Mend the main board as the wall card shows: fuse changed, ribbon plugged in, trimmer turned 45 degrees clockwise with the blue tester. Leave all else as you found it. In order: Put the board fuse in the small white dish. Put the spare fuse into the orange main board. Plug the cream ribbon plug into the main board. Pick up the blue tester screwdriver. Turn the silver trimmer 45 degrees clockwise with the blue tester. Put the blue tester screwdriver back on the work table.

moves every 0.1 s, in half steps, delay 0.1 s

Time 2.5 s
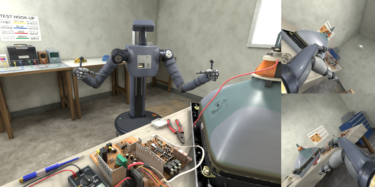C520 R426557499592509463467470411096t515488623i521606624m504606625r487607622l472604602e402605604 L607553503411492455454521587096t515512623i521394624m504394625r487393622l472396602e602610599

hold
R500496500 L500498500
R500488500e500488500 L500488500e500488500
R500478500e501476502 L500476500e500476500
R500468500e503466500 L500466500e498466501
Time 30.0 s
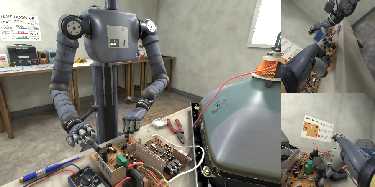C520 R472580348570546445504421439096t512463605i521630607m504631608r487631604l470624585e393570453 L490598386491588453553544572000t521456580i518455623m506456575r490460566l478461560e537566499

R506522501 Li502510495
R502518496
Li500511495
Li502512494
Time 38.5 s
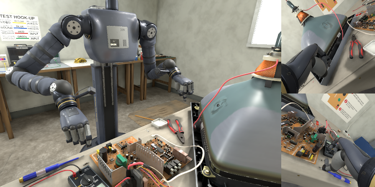C520 R457586358520595478555470422022t517522607i516574608m506544575r490540567l478539559e364545428 L561576445518595473453532582000t521456580i518453624m506456575r490460566l478461560e523567550

R500504497500496503500t501507500i502488500
R500504497500498503500i501494500
R500502497500498503500t500504500i500496500
R500504497500496503500t500499498i501494497m500500499r500501498
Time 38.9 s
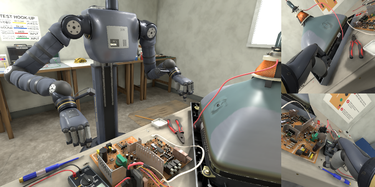C520 R457587358519596479558472423008t518530607i518562608m506544574r490540567l478539559e364544427 L561576445518595473453532582000t521456580i518453624m506456575r490460566l478461560e523567550

R500504497t500497500i500499500m500499500r500500499
R499504498498498501500t500501500m500500501
R500504500500496503500t500504499i500497499m500500499
R500504497498496504500t501512495i502489494m500500497r500500497l501501498
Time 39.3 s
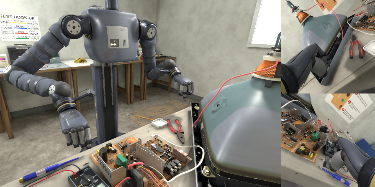C520 R457588357518596479560472425007t517530607i518561608m506543575r490540566l478539559e364544426 L561576445518595473453532582000t521456580i518453624m506456575r490460566l478461560e523567550

R500504497t500501499i500499499m500500499r500501500l501500500
R502504499500498503500t500499502i499505502m500500501r500500501l500500501
R499504498500496503500r500500502
R500504497500496503500
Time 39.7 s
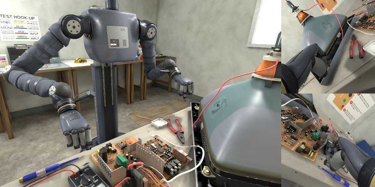C520 R457588357516596478562473427002t518534606i518559607m506543573r490540566l479539559e364543425 L561576445518595473453532582000t521456580i518453624m506456575r490460566l478461560e523567550

R500504497500496503500t500499500
R500504497
hold
R500502500500498500500
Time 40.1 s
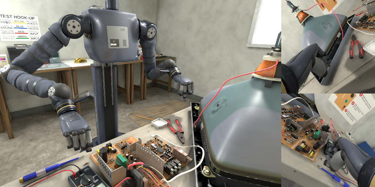C520 R457589356515597478564474428004t518533606i518561608m506543574r490540566l478539560e364542423 L561576445518595473453532582000t521456580i518453624m506456575r490460566l478461560e523567550

hold
hold
hold
R503504500502512509500
R503510500504522517500
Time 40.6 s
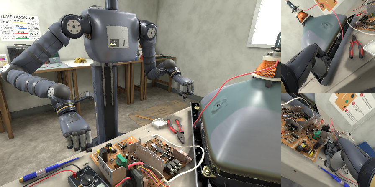C520 R457590356515597478565474429004t518533606i518561608m506543574r490540566l478539560e364542423 L561576445518595473453532582000t521456580i518453624m506456575r490460566l478461560e523567550

R506512501505528522500
R504514499506530523500
R506514498506530523500
R505516496505528522500
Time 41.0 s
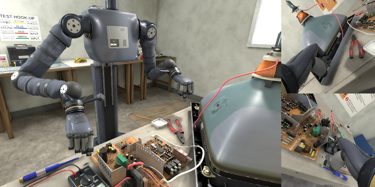C520 R457592356497598481553485417004t518533606i518561608m506543574r490540566l478539560e374551423 L561576445518595473453532582000t521456580i518453624m506456575r490460566l478461560e523567550

R504518499503518513500
R501520502501510507500
R498520501
R500520500
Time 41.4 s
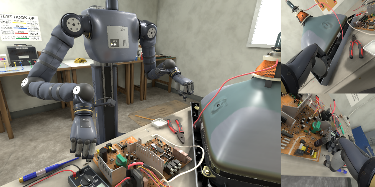C520 R457596356484598485542493409004t518533606i518561608m506543574r490540566l478539560e383556423 L561576445518595473453532582000t521456580i518453624m506456575r490460566l478461560e523567550

R500520500
R500520500
R498520501
R500520503
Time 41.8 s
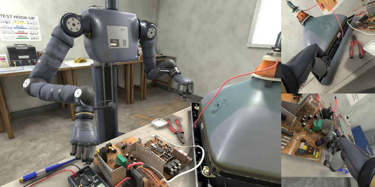C520 R457598356484597484541491409004t518533606i518560607m506543574r490540566l478539560e383557424 L561576445518595473453532582000t521456580i518453624m506456575r490460566l478461560e523567550

hold
Ri500501502
hold
R498524504i500501503
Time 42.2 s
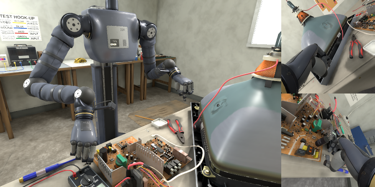C520 R457598356485597483541490409004t518533606i518560607m506543574r490540566l478539560e383557424 L561576445518595473453532582000t521456580i518453624m506456575r490460566l478461560e523567550

R498528504
R497530505
R497534505
hold
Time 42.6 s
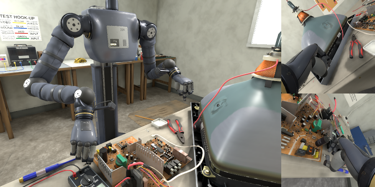C520 R457599356486597482541489409004t518533606i518560607m506543574r490540566l478539560e383557425 L561576445518595473453532582000t521456580i518453624m506456575r490460566l478461560e523567550

R497534505
hold
Ri500501503
hold
R496534508
R496532508
R496534508i500501503
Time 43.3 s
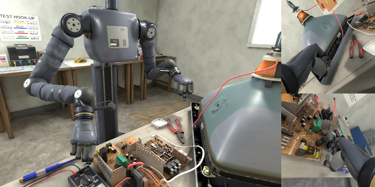C520 R457599356486597481541488409004t518533606i518561608m506543574r490540566l478539560e383557425 L561576445518595473453532582000t521456580i518453624m506456575r490460566l478461560e523567550

hold
hold
Rt500505500i501495500
Ri501494499
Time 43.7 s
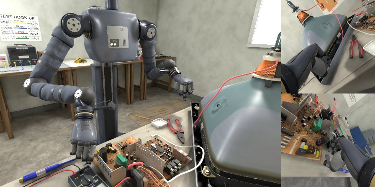C520 R457599356486597481541488409005t518533606i518562609m506543574r490540566l478539560e383557425 L561576445518595473453532582000t521456580i518453624m506456575r490460566l478461560e523567550

hold
hold
R494534508
Rt500496500
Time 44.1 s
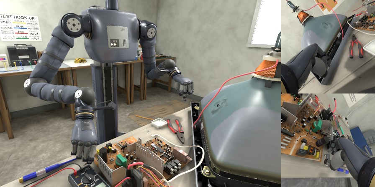C520 R458599356486597481541488410000t518538606i518560608m506543574r490540566l478539560e383557425 L561576445518595473453532582000t521456580i518453624m506456575r490460566l478461560e523567550

Rt500495500
hold
hold
Rt500502499i500499499l501500499
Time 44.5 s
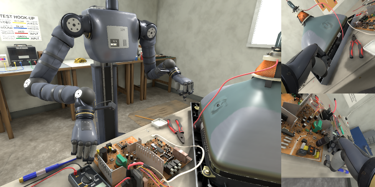C520 R458599356486597481541488410003t518534606i518560608m506543574r490540566l478539560e383557425 L561576445518595473453532582000t521456580i518453624m506456575r490460566l478461560e523567550

Rt500504498i500497498m500500498r500500498l501500498
Rt501505498i501496498m500500497r500500497l501500497
R492534506509500505500m500500497r500500497
Rt500502500m500500497r500500497l501500497
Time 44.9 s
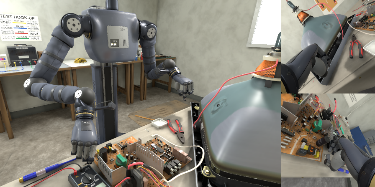C520 R458599356486597481541488410000t518537605i518560606m506543572r490540564l479539558e383557425 L561576445518595473453532582000t521456580i518453624m506456575r490460566l478461560e523567550

Rm500500497r500500497
Rm500500497r500500497l500500498
Rm500500497r500500497l500500498
Rm500500497r500500497l500500498
Rm500500497l500501498
Rm500500497r500501498l500501498
hold
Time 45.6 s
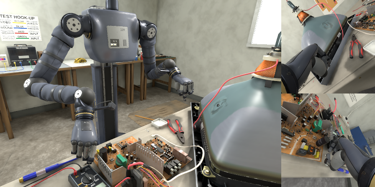C520 R458599356486597481541489410000t518539605i518560605m507544565r491540558l479540553e383557425 L561576445518595473453532582000t521456580i518453624m506456575r490460566l478461560e523567550

Rm500501498l500501499
Rr499501499l500501499
Rm500501499
Rr499501499l500501499
Rr500502499
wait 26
R494532508
hold
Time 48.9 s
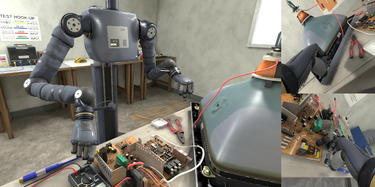C520 R458599356486597481541489410000t518539605i518560605m507545563r490543556l478542551e383557425 L561576445518595473453532582000t521456580i518453624m506456575r490460566l478461560e523567550

hold
hold
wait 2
R494518505m500500501l500500501e496494493
R493506504t500497500i500498501m500499505r500498503
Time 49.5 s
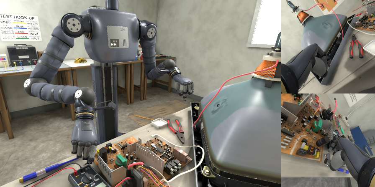C520 R458599356486597482541489410000t518539605i518560605m507545563r490543556l478542551e383557425 L561576445518595473453532582000t521456580i518453624m506456575r490460566l478461560e523567550

R496494501t500495501i500499501m500499509r500498507l501498505
R498484501i500500501m500501508r500498505l501497507
R500474497m500500503r500499503
R502474496t500498501m500500502r500500502l500499504
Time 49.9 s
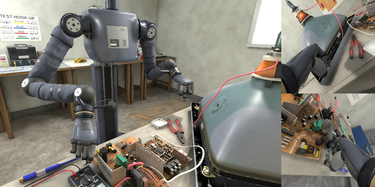C520 R457597356484598485541493409002t518535605i518560607m507544571r490541561l479540555e382556423 L561576445518595473453532582000t521456580i518453624m506456575r490460566l478461560e523567550

R502484499m500500502r500500502
Rr500500502
Rm500500502r500500502
Rr500500502
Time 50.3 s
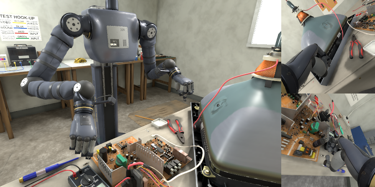C520 R457593356484598485541493409005t518533606i518561608m507544573r490540564l478539559e383555422 L561576445518595473453532582000t521456580i518453624m506456575r490460566l478461560e523567550

R500500500r500500502
R498492501496494493500
R498484504493490485500
R497478505491488479500
R498472507490484475500
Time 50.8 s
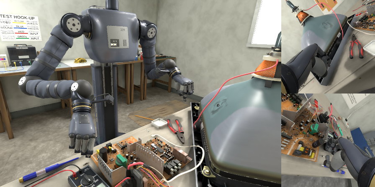C520 R457592356489598482544489411005t518533606i518561608m507544574r490540566l479539559e379554423 L561576445518595473453532582000t521456580i518453624m506456575r490460566l478461560e523567550

R498470507488482473500
R498472507488484473500
R498478504489488478500
R498484504492490484500
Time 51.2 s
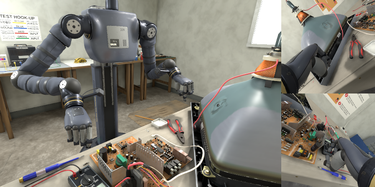C520 R458585357510596474551473418005t518533606i518561608m507544574r490540566l479539559e369549427 L561576445518595473453532582000t521456580i518453624m506456575r490460566l478461560e523567550

R500492503
R500498500500498497500
hold
hold
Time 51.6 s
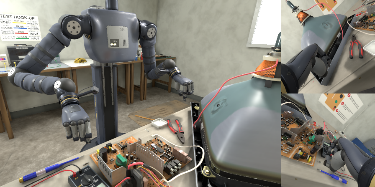C520 R458583358519594472552466422005t518533606i518561608m507544574r490540566l479539559e365547429 L561576445518595473453532582000t521456580i518453624m506456575r490460566l478461560e523567550

Ri500501501
Rt512506502i499506505m499499504r500500501
Rt534521499i498536511m498509530r499500517l501498505
Rt545539489i501563502m496551551r496527548l497507529
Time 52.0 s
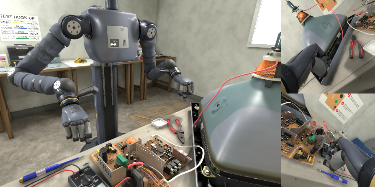C520 R458583358519594472552466422004t524535608i518565611m506543577r490540567l479539559e365547429 L561576445518595473453532582000t521456580i518453624m506456575r490460566l478461560e523567550

Rt536551475i505571485m497596533r492578547l486542544
Rt509553467i508548479m500597501r493598517l477576526
Rt493538473i508521485m502560480r496576488l482573501
Rt485521485i505503497m502519486l494544485
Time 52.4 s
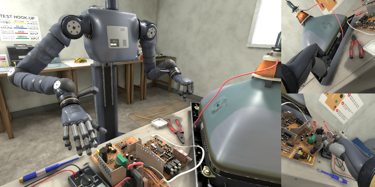C520 R458583358519594472552466422032t568592581i522640601m503639615r483622615l460592604e365547429 L561576445518595473453532582000t521456580i518453624m506456575r490460566l478461560e523567550

Rt492503500i499488511m500501499r500510492l500510493
Rt496486510i492460526m499463518r501482512l500496502
Rt492470515i491429526m500415506r504430513l507460513
Rt480458510i495422514m502405471r507404480l516429493
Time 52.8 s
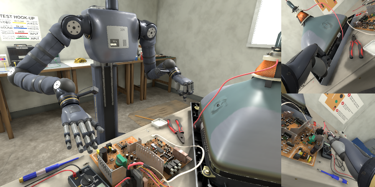C520 R458583358519594472552466422012t554597581i520619618m504628620r483630610l459613594e365547429 L561576445518595473453532582000t521456580i518453624m506456575r490460566l478461560e523567550

Rt470456499i499447502m502434453r506424454l517433469
Rt475467494m502477463r504467452l507461458
Rt486482495r501495477l504489474
Rt493495496i500497499m500499494r500500492l504499492
